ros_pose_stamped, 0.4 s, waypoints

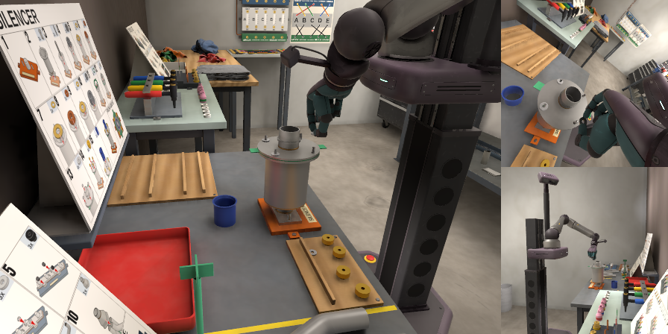R 362 226 220, 0 1 -100, -3 -100 -1, 6, tips 18 31 107, 18 58 109, 7 45 63, -10 43 56, -22 42 51. Base. Camera 601 894 469, -14 -90 -42, -99 14 2
pose: {position: {x: 0.3623, y: 0.2258, z: 0.2197}, orientation: {x: -1.000, y: 0.016, z: -0.001, w: 0.003}}
gripper: {position: 0.0058}
thumb: {thumb_x: 0.0180, thumb_y: 0.0306, thumb_z: 0.1068}
index: {index_x: 0.0181, index_y: 0.0582, index_z: 0.1089}
middle: {middle_x: 0.0066, middle_y: 0.0447, middle_z: 0.0630}
ring: {ring_x: -0.0100, ring_y: 0.0430, ring_z: 0.0560}
little: {little_x: -0.0217, little_y: 0.0418, little_z: 0.0511}
base: {forward: 0.0000, left: 0.0000, turn_left: 0.000}

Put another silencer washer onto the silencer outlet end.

pose: {position: {x: 0.3609, y: 0.2168, z: 0.2129}, orientation: {x: -1.000, y: 0.019, z: -0.001, w: -0.001}}
gripper: {position: 0.0000}
thumb: {thumb_x: 0.0165, thumb_y: 0.0338, thumb_z: 0.1037}
index: {index_x: 0.0197, index_y: 0.0505, index_z: 0.1048}
middle: {middle_x: 0.0066, middle_y: 0.0447, middle_z: 0.0629}
ring: {ring_x: -0.0104, ring_y: 0.0426, ring_z: 0.0560}
little: {little_x: -0.0212, little_y: 0.0413, little_z: 0.0514}
base: {forward: 0.0000, left: 0.0002, turn_left: 0.000}
